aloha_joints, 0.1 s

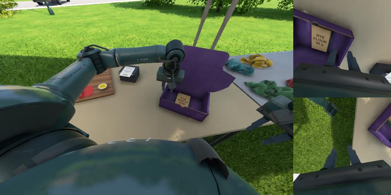R joints 100 62 -91 126 -81 94 -76, 358 -234 163, 0 0 -100, 65 76 0, 36. L joints 81 30 -79 102 -107 95 -104, 482 98 116, 19 1 -98, -12 99 -1, 32. Torso joints 325. Base. Head 26 49. Camera 100 34 470, 59 29 -75, 44 -90 0
[1.414, 0.529, -1.375, 1.777, -1.860, 1.657, -1.814, 0.29, 1.750, 1.089, -1.588, 2.197, -1.416, 1.634, -1.324, 0.33, 0.325, 0.000, 0.000, 0.000, 0.451, 0.850]

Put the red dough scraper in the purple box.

[1.388, 0.695, -1.343, 1.881, -1.826, 1.670, -1.807, 0.29, 1.750, 1.089, -1.589, 2.198, -1.417, 1.634, -1.323, 0.33, 0.325, 0.000, 0.000, 0.000, 0.450, 0.850]
